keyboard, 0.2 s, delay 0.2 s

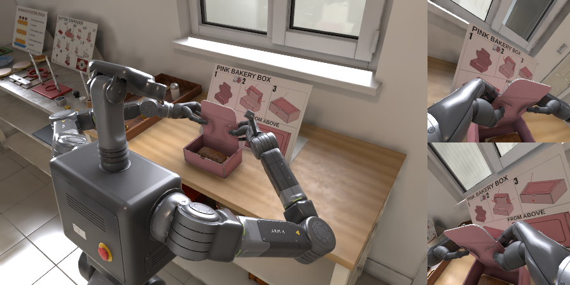R 26 687 996, -74 41 53, 58 1 81, 1, tips 12 35 123, 21 51 124, 5 52 124, -12 53 120, -28 50 109. L -71 687 1061, 75 41 -53, -59 3 -81, 3, tips 15 -40 122, 21 -57 124, 4 -58 123, -12 -58 121, -27 -59 110. Base. Camera 826, -4 60 80, 100 6 0

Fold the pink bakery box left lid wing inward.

R> s1 x1 thumb 2 -11 3 index 0 7 3 middle 0 4 2 L> x3
